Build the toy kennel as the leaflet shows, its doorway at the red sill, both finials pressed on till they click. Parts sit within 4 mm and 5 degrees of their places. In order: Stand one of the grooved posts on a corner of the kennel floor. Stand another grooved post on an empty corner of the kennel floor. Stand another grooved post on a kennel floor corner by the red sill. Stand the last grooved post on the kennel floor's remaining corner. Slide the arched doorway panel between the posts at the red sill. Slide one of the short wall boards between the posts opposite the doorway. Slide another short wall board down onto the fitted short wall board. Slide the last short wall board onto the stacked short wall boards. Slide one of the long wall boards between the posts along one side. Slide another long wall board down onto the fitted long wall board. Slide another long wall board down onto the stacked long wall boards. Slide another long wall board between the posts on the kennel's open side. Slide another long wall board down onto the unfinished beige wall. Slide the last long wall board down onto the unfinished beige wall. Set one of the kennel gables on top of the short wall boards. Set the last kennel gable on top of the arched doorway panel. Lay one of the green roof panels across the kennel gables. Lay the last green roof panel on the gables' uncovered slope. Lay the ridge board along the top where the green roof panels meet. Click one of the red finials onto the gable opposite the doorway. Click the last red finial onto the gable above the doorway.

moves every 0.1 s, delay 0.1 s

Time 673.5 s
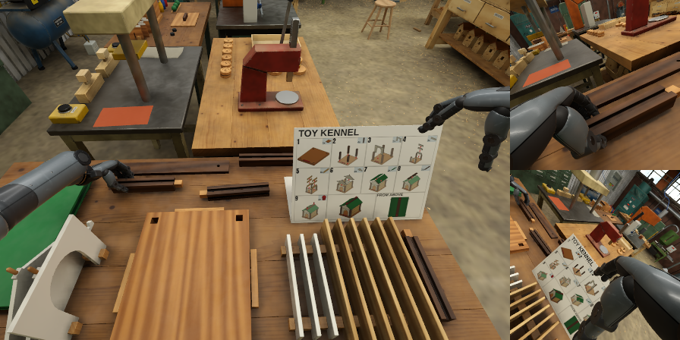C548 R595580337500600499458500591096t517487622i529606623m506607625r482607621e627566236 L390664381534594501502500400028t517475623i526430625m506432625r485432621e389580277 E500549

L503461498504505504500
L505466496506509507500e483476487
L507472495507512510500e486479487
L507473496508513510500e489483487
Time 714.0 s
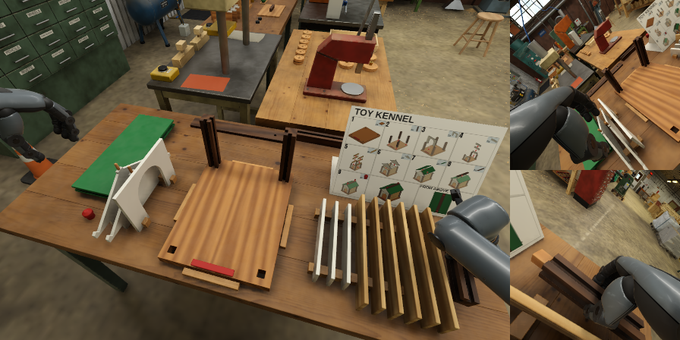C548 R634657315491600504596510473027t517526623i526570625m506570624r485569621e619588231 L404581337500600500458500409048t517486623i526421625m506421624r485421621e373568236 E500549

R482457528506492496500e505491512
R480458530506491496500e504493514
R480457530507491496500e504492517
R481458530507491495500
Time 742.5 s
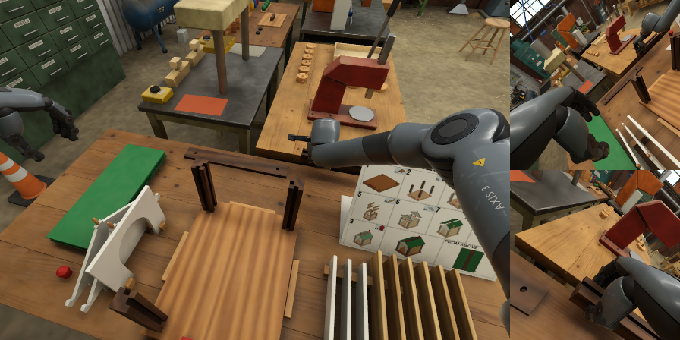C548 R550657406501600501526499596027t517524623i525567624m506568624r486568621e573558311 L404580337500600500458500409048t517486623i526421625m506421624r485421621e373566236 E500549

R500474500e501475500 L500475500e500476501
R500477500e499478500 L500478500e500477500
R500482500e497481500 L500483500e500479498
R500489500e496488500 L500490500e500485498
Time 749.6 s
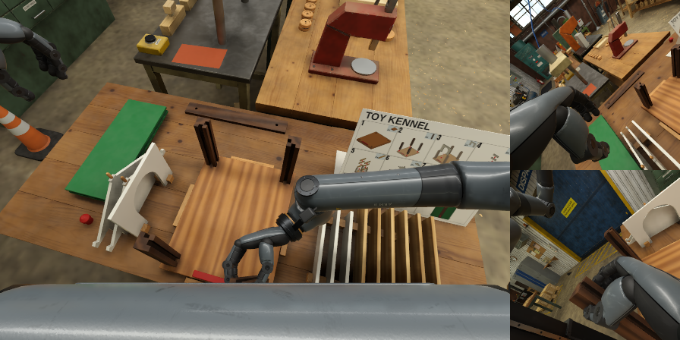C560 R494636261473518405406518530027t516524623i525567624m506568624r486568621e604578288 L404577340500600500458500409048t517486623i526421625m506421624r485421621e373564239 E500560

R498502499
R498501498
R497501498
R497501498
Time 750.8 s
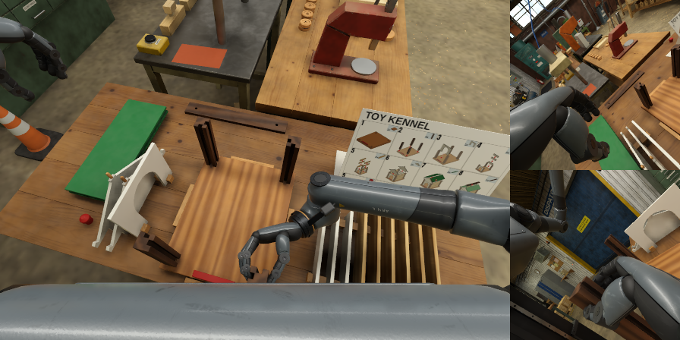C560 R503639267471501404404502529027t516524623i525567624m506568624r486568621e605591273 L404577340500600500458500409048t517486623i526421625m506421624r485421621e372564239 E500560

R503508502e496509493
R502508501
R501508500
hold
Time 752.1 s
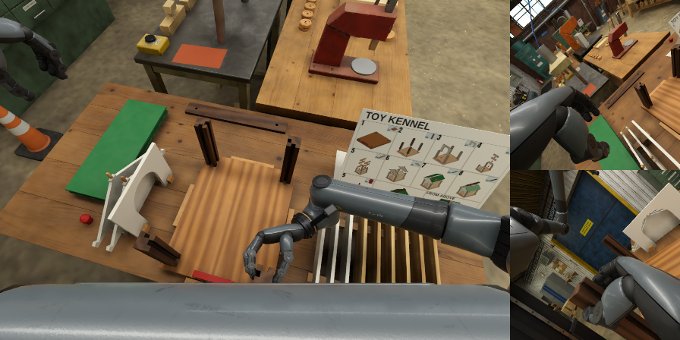C560 R505643267471498404404500529032t517521624i526569624m506569624r485570621e604595271 L404577340500600500458500409048t517486623i526421625m506421624r485421621e373564239 E500560

Rt500495499i500505500m500506500r500505500
Rt500490500i501511500m500510501r499510500
R500500500t500494500i501508500m500507500r499508500
Rt500498501m500503500r500503500
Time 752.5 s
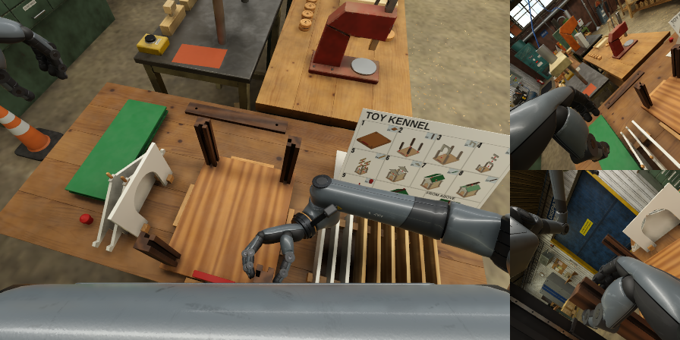C560 R505643267471499404404500529047t517514623i526577625m506577624r485578621e604595271 L404577340500600500458500409048t517486623i526421625m506421624r485421621e373564239 E500560

hold
hold
R503500510 L502506499500504500500t500494501i499506500m500505500r501506500
R507498521 L503512497500509500500t500488501i499512500m500511500r501511500
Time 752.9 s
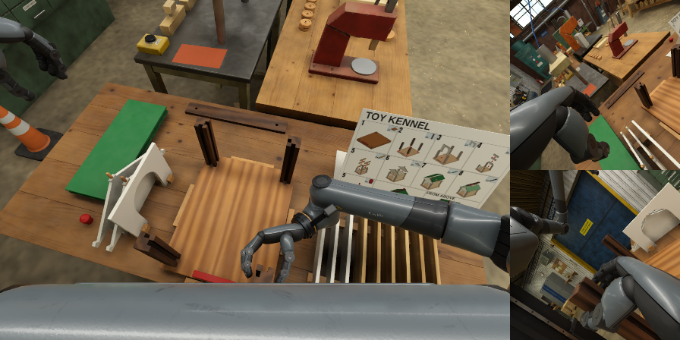C560 R505643268471498404404500529048t517514624i526579624m506579624r485579621e604595271 L404577340500600500458500409048t517486623i526421625m506421624r485421621e373564239 E500560

R512489529502501499500e504495501 L504518496500513500500t500488500i499511500m500511500r501512500
R518480531504502497500e512487499 L505522495500516500500t500496500m500505500r500505500
R525476528508504493500 L506524494500518500500t500496500m500503500r500503500
R530476524511505490500 L507524494500518500500t500492498i500506498m500502499
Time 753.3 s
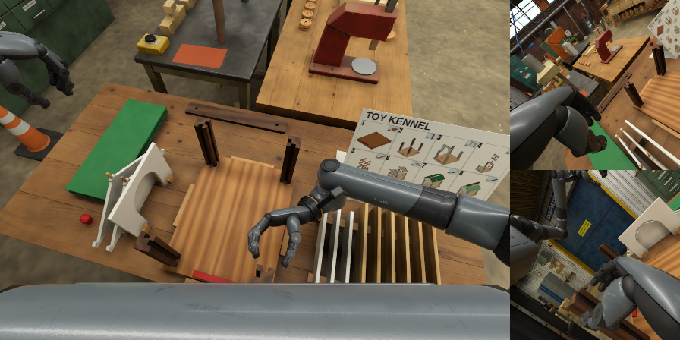C560 R511637280469504405405502531048t517514624i526579624m506579624r485579621e609588271 L406585338500600501440501420026t517475624i525433625m506432625r486432621e374569238 E500560

R532475523512506489500 L507525494500518500500t500499500i500501500m500502500
R532475522512507489500 L506525494500518500500t500501500i500499500
R531475522513507489500 L506524494500518500500t500502501
R531476522513507489500 L505524494500518500500
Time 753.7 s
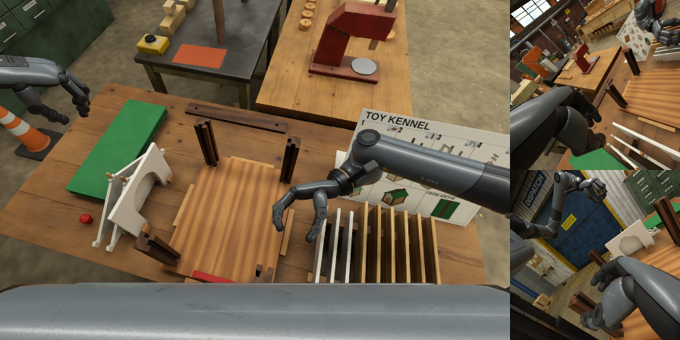C560 R524627290462527411410511542048t517514624i526579624m506579624r485579621e620569267 L408596336500600501421501439022t517473623i525435625m506434625r486434621e375573239 E500560

R531476521512506489500 L505525494500518500500
R531476521512506489500 L506525494500518500500
R531476521512507489500 L506524494500518500500
R531476522513507490500 L506524494500518500500
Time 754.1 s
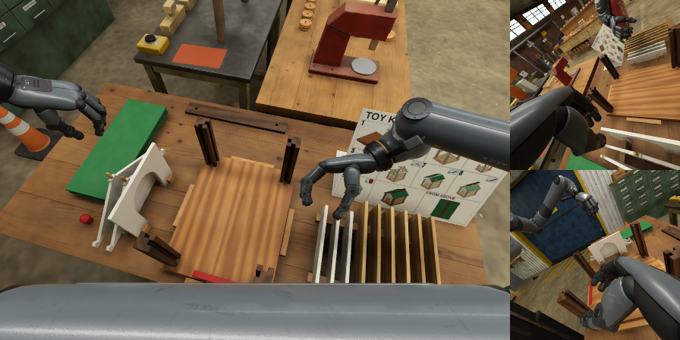C560 R538618301460550423417516553048t517514624i526579624m506579624r485579621e626551260 L411607333500600501407500463022t517472624i525434624m506434625r486434621e376576241 E500560

R531476522513506490500 L506525494500519500500
R530476521512506489500 L506525495500518500500
R530476521512507489500 L506524495500518500500
R530476521512507489500 L506524494500518500500
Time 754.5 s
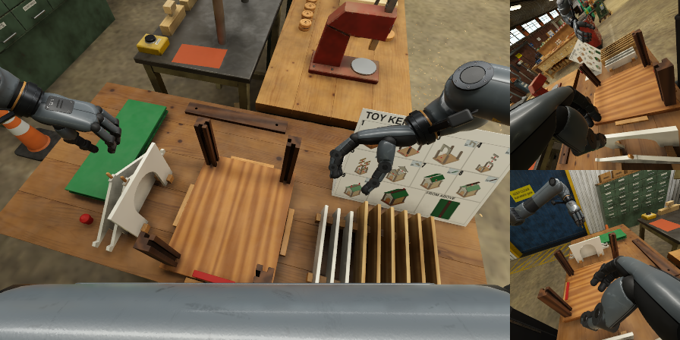C560 R551608311463570439426517565048t517514624i526579624m506579624r485579621e626534252 L414618331501600501401501490022t517472624i525434624m506434625r486434621e378579245 E500560

R530476521513506489500 L506524494500518500500
R530477521513506489500 L506525494500518500500
R530477521513507489500 L505528495500515500500
R530477521512507489500 L504531496500512500500
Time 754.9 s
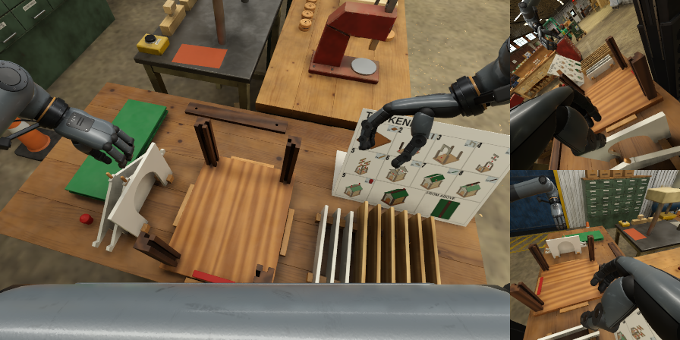C560 R565598321470585457435515575048t517514624i526579624m506579624r485579621e622522245 L416629328501600501401501517022t517472624i525434624m506434625r486434621e380583250 E500560

R530477520512507489500e493484484 L502529498500507501500
R530477520513507489500e493487485 L501524499500503501500
R530477521513506489500e493487486 L501514499
R530478521513506489500
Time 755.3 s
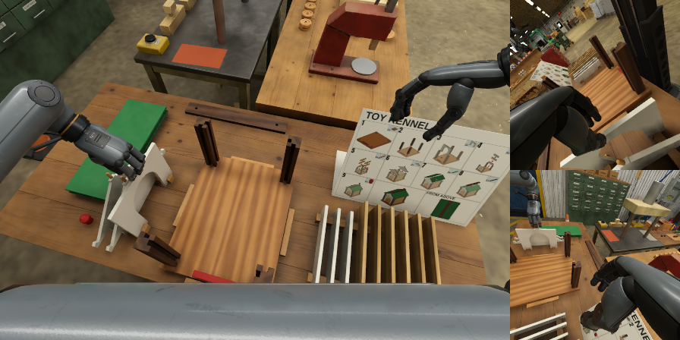C560 R578588330482596477446510584048t517514624i526579624m506579624r485579621e619515238 L417640328500600500403500526022t517472624i525434624m506434625r486434621e382586251 E500560

R528479520512507489500
R526480519512507489500
R522483515510505491500
R516488511507503494500
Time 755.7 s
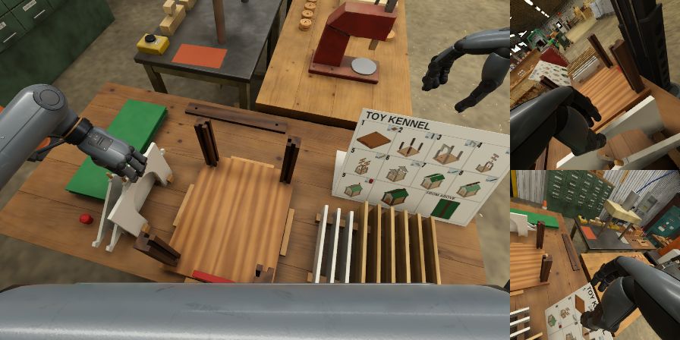C560 R591579340496600496455502589048t517514624i526579624m506579624r485579621e616511234 L417641328500600500403500526022t517472624i525434624m506434625r486434621e382586251 E500560

R508494506
R503499502501501499500
hold
hold
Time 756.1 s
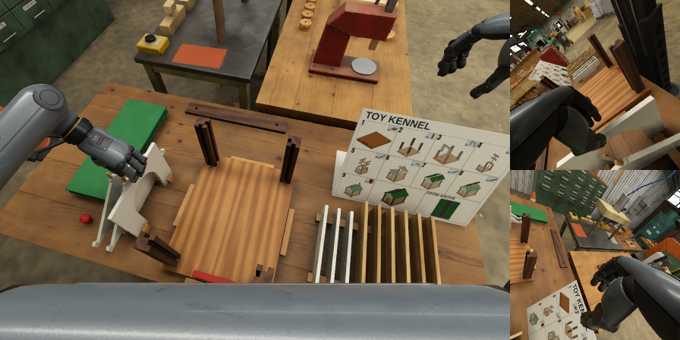C560 R594577342500600500458500591048t517514624i526579624m506579624r485579621e616510234 L417641328500600500403500526022t517472624i525434624m506434625r486434621e382586251 E500560

L499507501
L500515501
L500517501
L500515501
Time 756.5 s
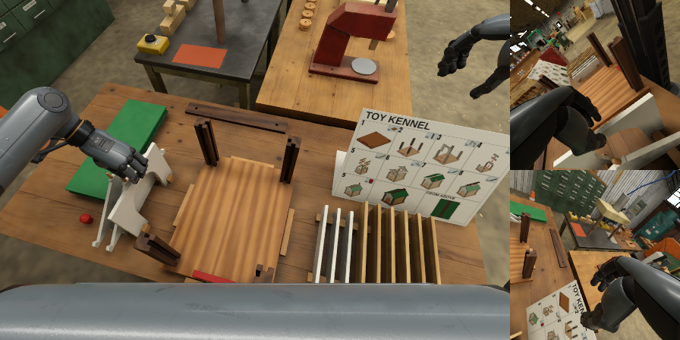C560 R594577342500600500458500591048t517514624i526579624m506579624r485579621e616510234 L417645328500600500403500526022t517472624i525434624m506434625r486434621e383588251 E500560

L500512500
L500509499
hold
hold
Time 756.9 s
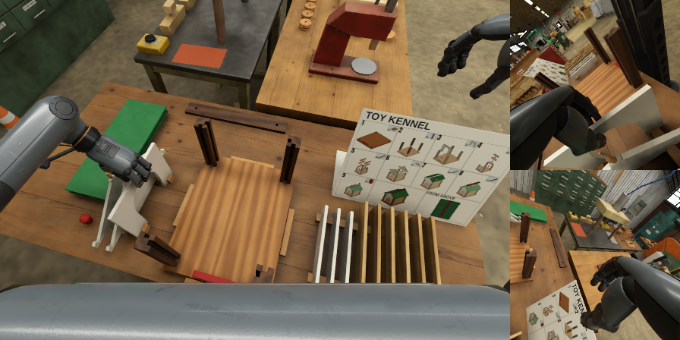C560 R594577342500600500458500591048t517514624i526579624m506579624r485579621e616510234 L417649328500600500403500526022t517472624i525434624m506434625r486434621e384589251 E500560

L500500500
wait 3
Lt500494500i500504500m500505500r500505500
hold
Lt500494500i500504500m500505500r501506500
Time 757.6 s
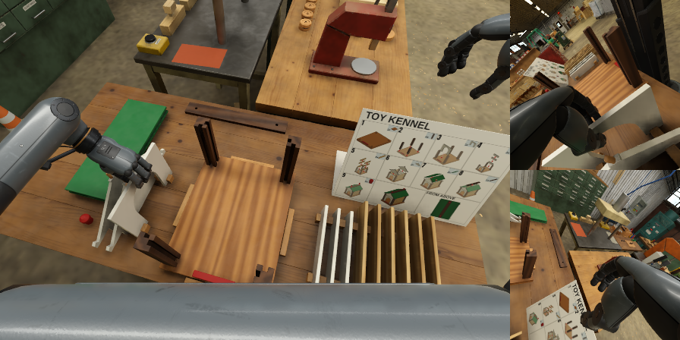C560 R594577342500600500458500591048t517514624i526579624m506579624r485579621e616510234 L417649328500600500403500526017t517470624i525436625m506437625r486436621e384589251 E500560

Lt500494500i500505500m500505500r501506500
Lt500495500m500505500r501506500
Lt500498500i500505500m500505500r501506500
Lt500499499i500505500m500500499r500500499
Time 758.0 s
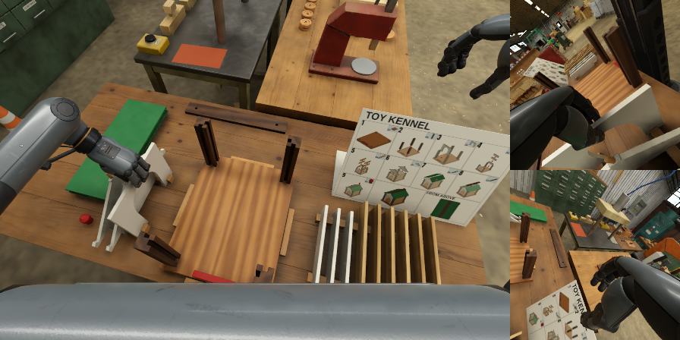C560 R594577342500600500458500591048t517514624i526579624m506579624r485579621e616510234 L417649328500600500403500526007t517465625i525441625m506442625r486442622e384589251 E500560

Lt500499499i500505500m500499499
Lt501488497i500504499m500504499r500503499
Lt503471489i499512494m500509497r500503499
Lt506459479i498521489m500513495r500505498
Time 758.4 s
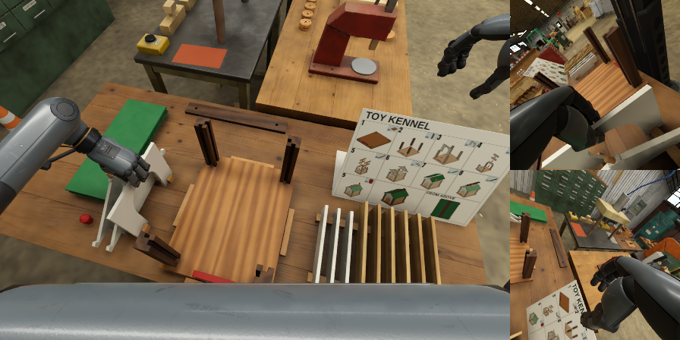C560 R594577342500600500458500591048t517514624i526579624m506579624r485579621e616510234 L417649328500600500403500526006t517465624i524443625m506443625r487443621e384589251 E500560

Lt507456475i498524487m500514493r501507497
hold
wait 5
L500495500
L500487500
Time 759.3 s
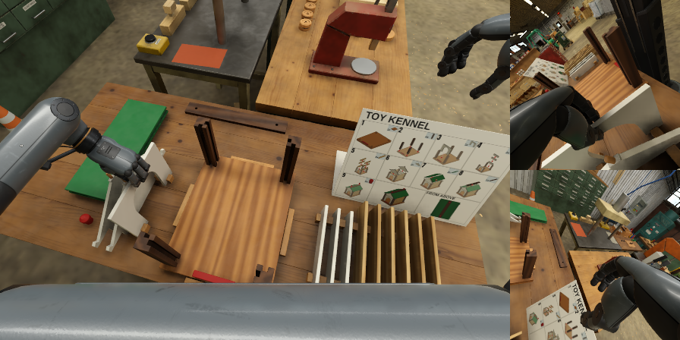C560 R594577342500600500458500591048t517514624i526579624m506579624r485579621e616510234 L417649328500600500403500526003t516463624i524443625m506443625r487443621e384589251 E500560

L500477500
L500467500
L500460500e491484500
L500455500e490481501
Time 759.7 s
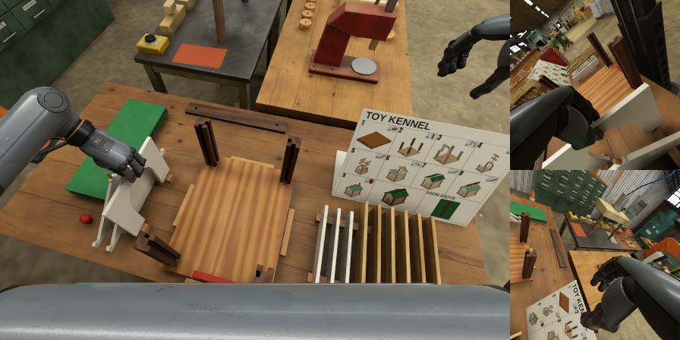C560 R594577342500600500458500591048t517514624i526579624m506579624r485579621e616510234 L417638328500600501403500526003t516463624i524443625m506443625r487444621e381584251 E500560

L500453500m500515492
L501452500
L500452500
L500451500
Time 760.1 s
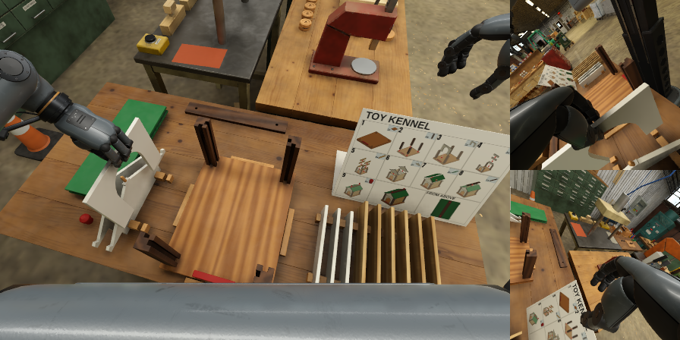C560 R594577342500600500458500591048t517514624i526579624m506579624r485579621e616510234 L417618328500600501403500526003t516463624i524443625m506443625r487444621e378577252 E500560

L500452500
L500455499e495481506
L500461500e493474504
L500470500e494476503
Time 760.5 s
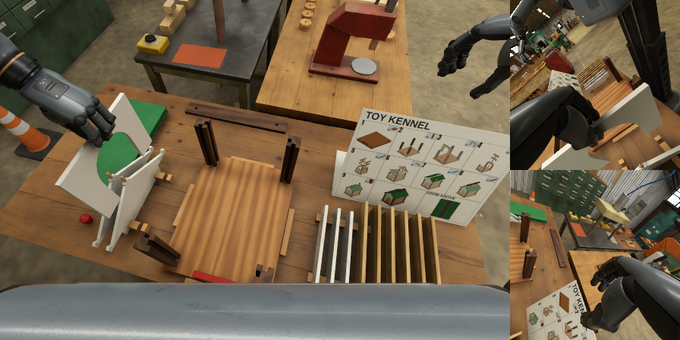C560 R594577342500600500458500591048t517514624i526579624m506579624r485579621e616510234 L417598328500600501403500526003t516463624i524443625m506443625r487444621e375568254 E500560

L500481500e497486502
L500492500
L500498500
Lt508458476
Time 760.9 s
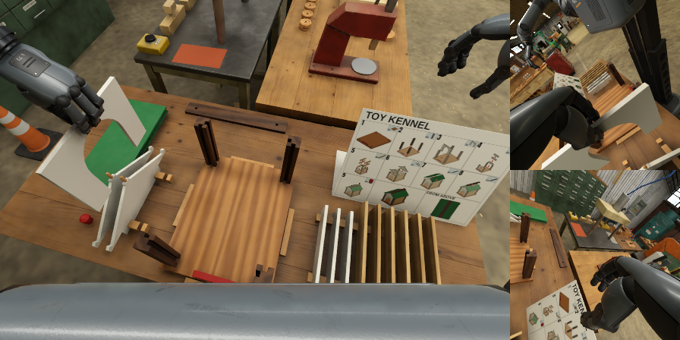C560 R594577342500600500458500591048t517514624i526579624m506579624r485579621e616510234 L417591328500600500403500526003t516463624i524443625m506443625r487444621e374564255 E500560

hold
B497500502
B488500507
B475500515
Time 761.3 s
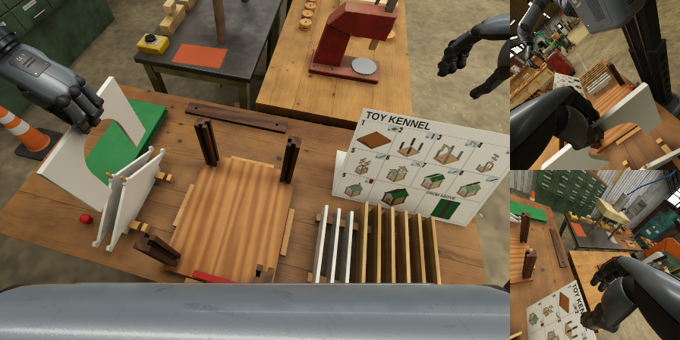C560 R594577342500600500458500591048t517514624i526579624m506579624r485579621e616510232 L417592327500600500403500526003t517463624i524443625m506444625r487444621e374564253 E500560

B463499523
R498496492 B452499530
L498497492 B444498534
B439498536
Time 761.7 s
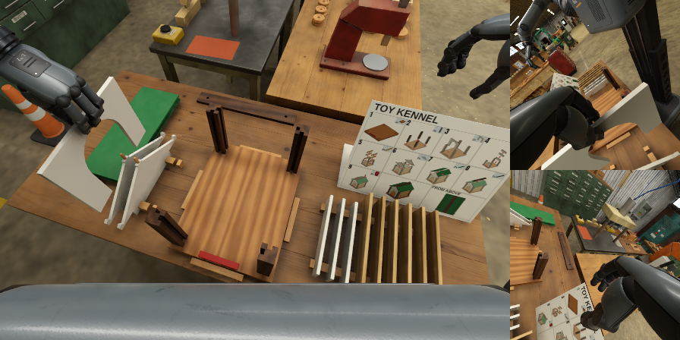C560 R594577342500600500458500591048t517514624i526579624m506579624r485579621e616510232 L417592327500600500403500526003t517463624i524443625m506444625r487444621e374564249 E500560

B437498538
B437498536
B441498534
B448498530
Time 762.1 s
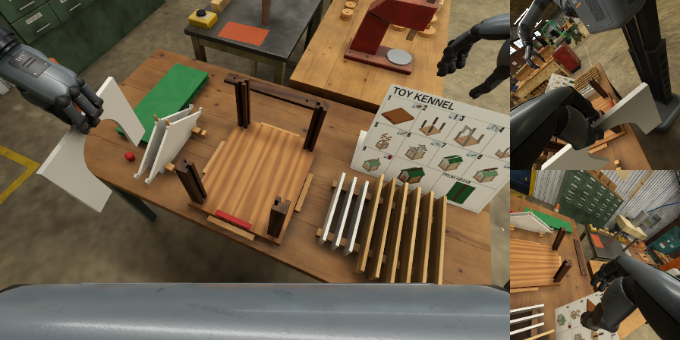C560 R594577342500600500458500591048t517514624i526579624m506579624r485579621e616510233 L417592328500600500403500526003t517463624i524443625m506444625r487444621e374564250 E500560

B457499525
B467499518
R502502504 L502501505 B479499511
hold
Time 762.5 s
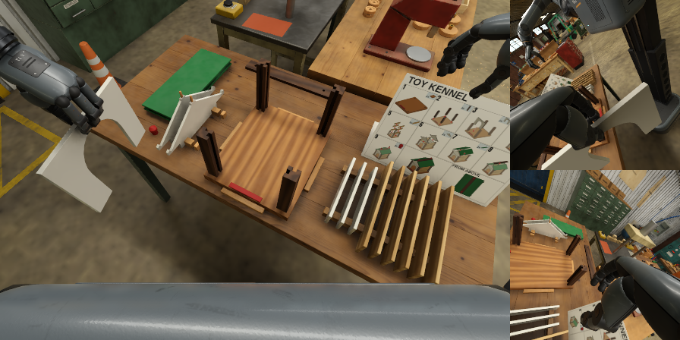C560 R594576342500600501458500591048t517514624i526579624m506579624r485579621e616510235 L417591328500600501403500526003t517463624i524443625m506444625r487444621e375564255 E500560

hold
hold
hold
hold
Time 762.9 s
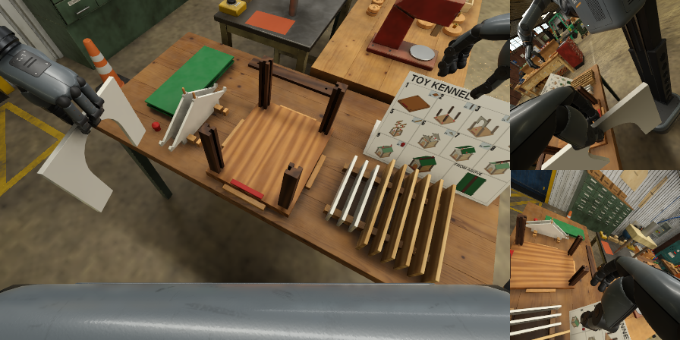C560 R594577342500600500458500591048t517514624i526579624m506579624r485579621e616510233 L417592327500600500403500526003t517463624i524443625m506444625r487444621e374564254 E500560

hold
hold
Lm500516491
hold
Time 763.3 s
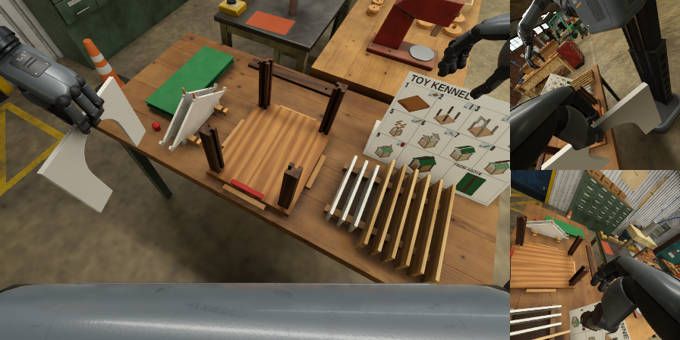C560 R594576342500600500458500591048t517514624i526579624m506579624r485579621e616510235 L417591328500600500403500526003t517463624i524443625m506444625r487444621e374564255 E500560

hold
L511498503500496501500
L522496505499491503500
L533495508499487504500
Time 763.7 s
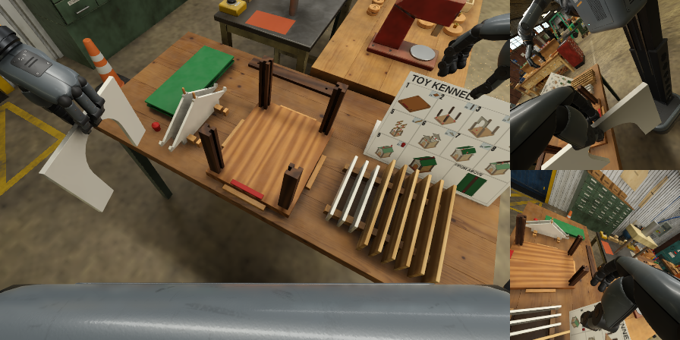C560 R594577342500600500458500591048t517514624i526579624m506579624r485579621e616510234 L420591329499600500402499522003t517463624i524443625m506444624r487445621e375564256 E500560

L541494512499484505500
L545494514498483505500
L545494514498483505500
L544494514499482505500
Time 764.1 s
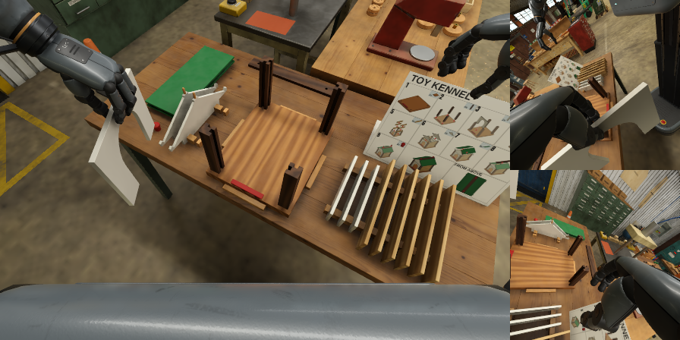C560 R594577342500600500458500591048t517514624i526579624m506579624r485579621e616510234 L437589333492600495400492499003t517463624i524443625m506444624r487445620e377563266 E500560

L544494513499482505500
L545494513499482505500
L546494513499482505500
L546494514499482505500t507459477
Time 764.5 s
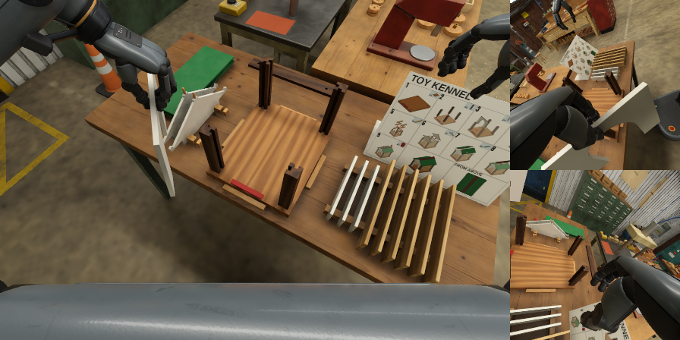C560 R594577342500600500458500591048t517514624i526579624m506579624r485579621e616510234 L456587339485598490405483473003t517463624i524443625m506444624r487445620e384563280 E500560

L545494515499482505500
L545494515499482505500
L544494514499483506500
L544494513499483506500
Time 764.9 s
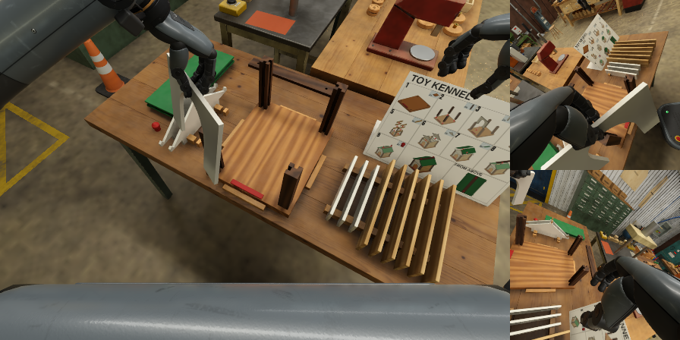C560 R594577342500600500458500591048t517514624i526579624m506579624r485579621e616510234 L475584345481597483417475450003t517463624i524443625m506444624r487445620e397562296 E500560

L545494513499482505500
L545494514499482505500
L543495514499483505500
L538501512499485505500
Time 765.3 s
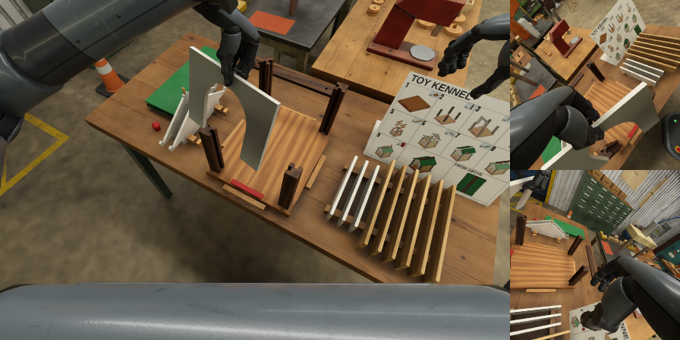C560 R594577342500600500458500591048t517514624i526579624m506579624r485579621e616510234 L494582351478594475435467432003t517463624i524443625m506444624r487445620e415558309 E500560

L531507509499487504500
L518514505500492502500
L506517502
L500512500
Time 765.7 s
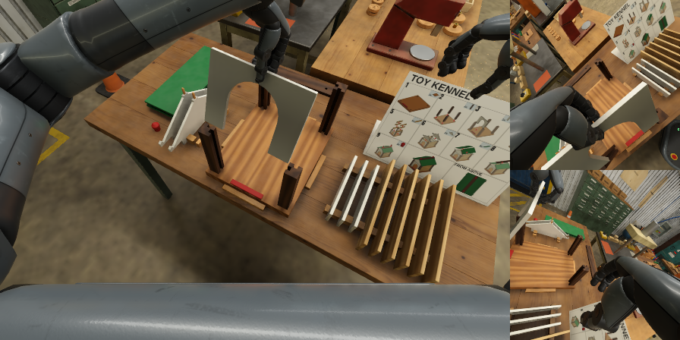C560 R594577342500600500458500591048t517514624i526579624m506579624r485579621e615510234 L505586354478593470448463423003t517463624i524443625m506444624r487445620e423559312 E500560

L498504500500500500500
hold
hold
hold
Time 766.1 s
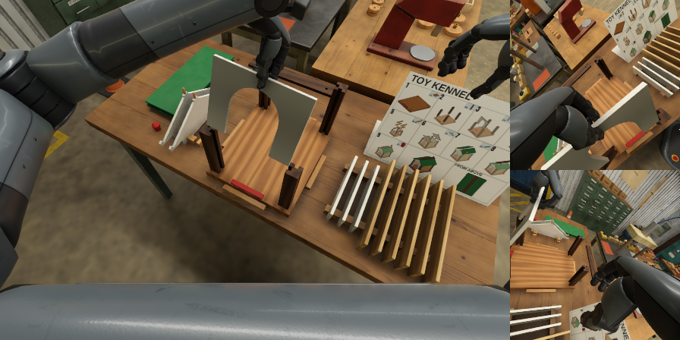C560 R594577342500600500458500591048t517514624i526579624m506579624r485579621e616510234 L505588354478593470448463423003t517463624i524443625m506444624r487445620e424559312 E500560

hold
L500500500499500500500
L501502500498500500500
L501504501498500501500
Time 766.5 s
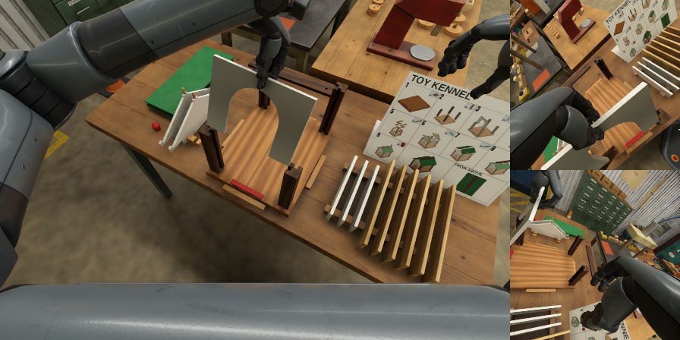C560 R594577342500600500458500591048t517514624i526579624m506579624r485579621e616510234 L505589354478593469448462423003t517463624i524443625m506444624r487445620e424559312 E500560

L502504501498500501500
L502505500
L502505499
L501504500500499501500
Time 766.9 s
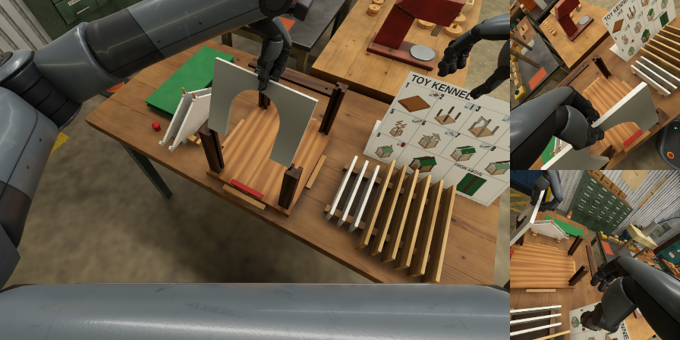C560 R594577342500600500458500591048t517514624i526579624m506579624r485579621e616510234 L506591354477592467448460424003t517463624i524443625m506444624r487445620e425560312 E500560

L500502500500499500500
L501501500500499499500
L501502500499499499500
L500502501499499498500
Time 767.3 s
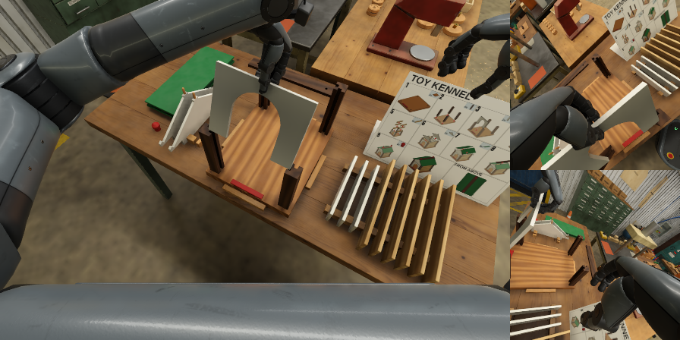C560 R594577342500600500458500591048t517514624i526579624m506579624r485579621e616510234 L506592354478592467449460424003t517463624i524443625m506444624r487445620e425561312 E500560

L498502501499499498500
L498501501499500498500
L499501501499501499500
L500501502499502499500
